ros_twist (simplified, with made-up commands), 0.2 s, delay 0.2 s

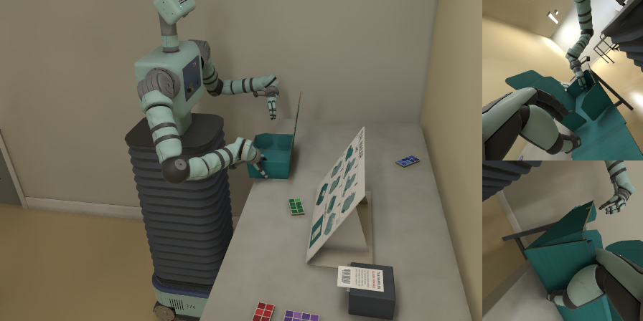R 381 -104 17, 44 2 -90, 0 100 2, 16, tips 13 24 105, 18 53 105, 3 54 105. L 342 256 101, 14 -47 -87, -24 84 -49, 33, tips 12 -17 105, 18 -62 105, 4 -63 105. Base. Camera 687 -1552 922, -24 84 -49, 97 23 -7

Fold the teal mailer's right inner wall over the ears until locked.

right_twist: {linear: {x: -0.001, y: -0.004, z: 0.002}, angular: {x: 0.03, y: 0.13, z: -0.01}}
right_gripper: {position: 0.000}
right_thumb: {thumb_x: -0.003, thumb_y: 0.037, thumb_z: -0.017}
right_index: {index_x: -0.015, index_y: -0.045, index_z: -0.013}
right_middle: {middle_x: 0.000, middle_y: -0.011, middle_z: -0.008}
left_twist: {linear: {x: 0.003, y: -0.001, z: -0.001}, angular: {x: 0.00, y: 0.00, z: 0.00}}
left_gripper: {position: 0.033}
left_thumb: {thumb_x: 0.000, thumb_y: 0.000, thumb_z: 0.000}
left_index: {index_x: 0.000, index_y: 0.000, index_z: 0.000}
left_middle: {middle_x: 0.000, middle_y: 0.000, middle_z: 0.000}
cmd_vel: {linear: {x: 0.000, y: 0.000}, angular: {z: 0.00}}
